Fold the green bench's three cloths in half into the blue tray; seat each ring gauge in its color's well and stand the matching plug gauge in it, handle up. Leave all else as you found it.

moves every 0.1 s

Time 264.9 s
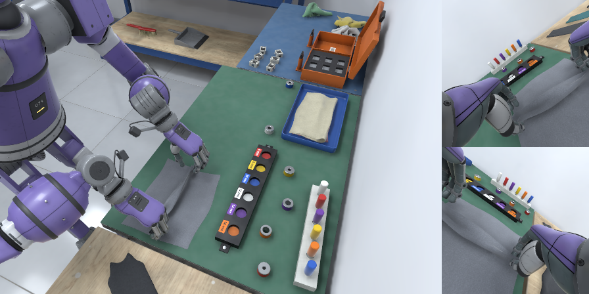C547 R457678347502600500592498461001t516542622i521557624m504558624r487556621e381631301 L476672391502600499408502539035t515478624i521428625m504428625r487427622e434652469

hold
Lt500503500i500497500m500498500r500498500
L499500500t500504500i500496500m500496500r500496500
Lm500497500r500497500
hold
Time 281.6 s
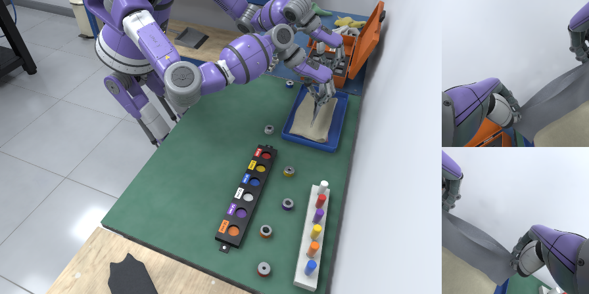C547 R574644434521597491590477462000t516542621i521557624m504558624r487556621e475616413 L593644479521597491410523538000t516458623i521443625m504443624r487447622e527637553

R521501491 L521501491
R518502492 L518501492
R516503493 L516502493
R515502494 L515502493
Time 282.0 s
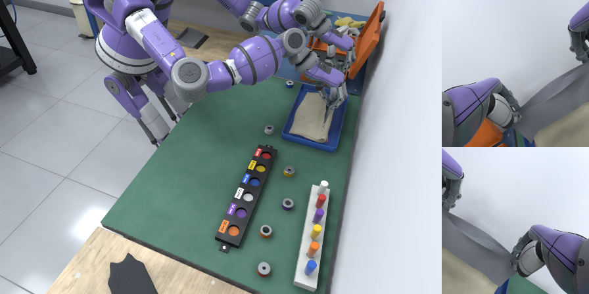C547 R582645431522597490589476462000t516542621i521557624m504558624r487556621e479615416 L601644476522597491411524538000t516458623i521443625m504443624r487447622e530633549

R513502494 L513502494
R511502495 L511502495
R508501496 L508501497
R505500498 L504501498
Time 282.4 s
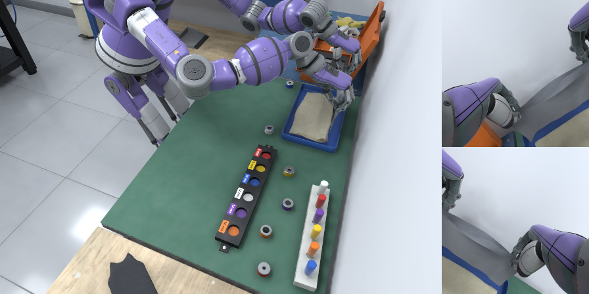C547 R586645429522597490589476462000t516542621i521557624m504558624r487556621e482614418 L605645474522597491411524538000t516458623i521443625m504443624r487447622e531630546

L502500499
hold
R500500500
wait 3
R501501500 L501501500
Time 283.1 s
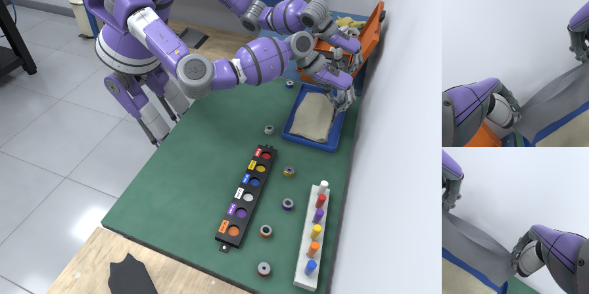C547 R586645429523597490589475462000t516542621i521557624m504558624r487556621e482614419 L605645474523597491411524538000t516458623i521443625m504443624r487447622e532630546

R503502499 L502502499
R505504498e504496501 L505504498
R507505497 L507506497
R508507496 L508507496
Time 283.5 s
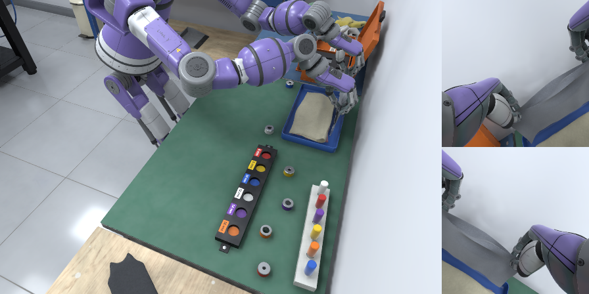C547 R589647428522597490589476462000t516542621i521557624m504558624r487556621e483613419 L608647473522597491411524538000t516458623i521443625m504443624r487447622e532630545

R508509497 L508508496
R506509498500500501500 L506509498
R503509499 L503510499500500501500
R500508500501500501500 L500509500
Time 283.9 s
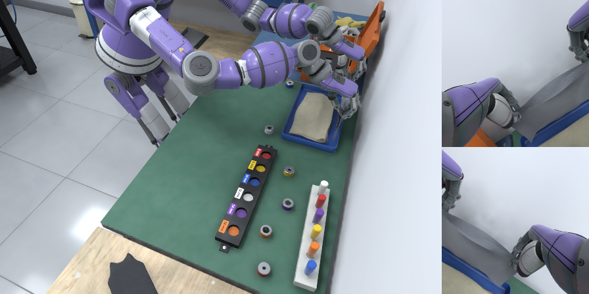C547 R591651428521597490590477462000t516542621i521557624m504558624r487556621e485614421 L610651472521597491411523538000t516458623i521443625m504443624r487447622e532629543

R498509500 L498508501500500501500
R496507501 L496506502
R495505502500500501500 L495505502500500501500
R493503503 L493504503501500501500
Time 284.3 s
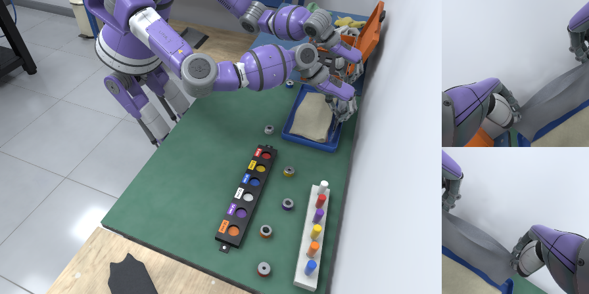C547 R589654428520598491590478462000t516542621i521557624m504558624r487556621e484615421 L608654473520597491410522538000t516458623i521443625m504443624r487447622e531631544

R492503503500500501500 L493504503501500501500
R492504503 L492504503
R492505504501500501500 L492504504500500501500
R492506504501500502500 L492504504501500502500
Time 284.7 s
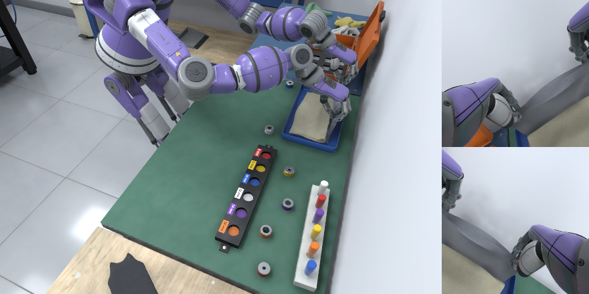C547 R585655430519598492590479462000t516542621i521557624m504558624r487556621e482617420 L605655475519598492410521538000t516458623i521443625m504443624r487447622e529633546

R492505504501500502500 L492506504501500502500
R491507503501500502500 L491507504501500502500
R490508504501500503500 L490508504501500503500
R490510504501500503500 L490509504501500503500
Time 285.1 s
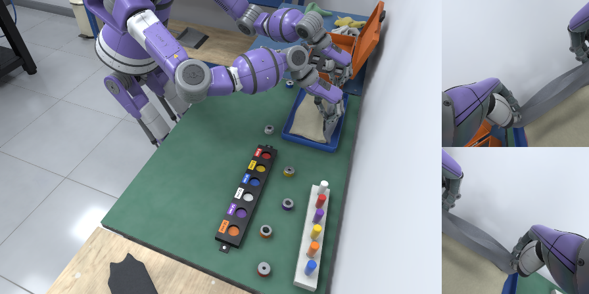C547 R581658431516599493591483462000t516542621i521557624m504558624r487556621e480619419 L600658476516599493409517539000t516458623i521443625m504443624r487447622e528635548

R490510504501500503500 L490511504501500503500
R490511504501500503500 L490512504501500503500
R490512505502500503500 L490512504501500503500
R490513505502500503500 L490513505502500503500
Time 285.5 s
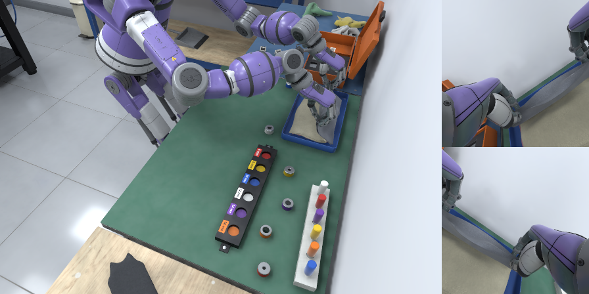C547 R577663433512599495591488461000t516542621i521557624m504558624r487556621e478621419 L596663478512599495409513539000t516458623i521443625m504443624r487447622e526638549

R490512504501500503500 L490512505502500503500
R489512504501500503500 L489512505501500503500
R488513505501500503500e495502497 L489512505501500503500
R490512505502500503500 L490512504501500503500
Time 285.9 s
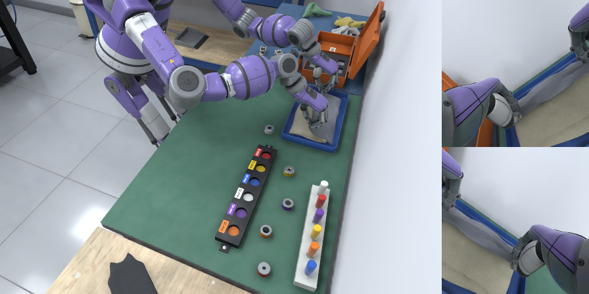C547 R572669435507600497592492461000t516542621i521557624m504558624r487556621e476623418 L591668480508600497408508539000t516458623i521443625m504443624r487447622e524640551

R491511504502500503500 L490511503502500503500
R493510503501500503500 L492510503502500503500
R494508502501500503500 L494508503501500503500
R496507502501500503500 L496507502501500503500
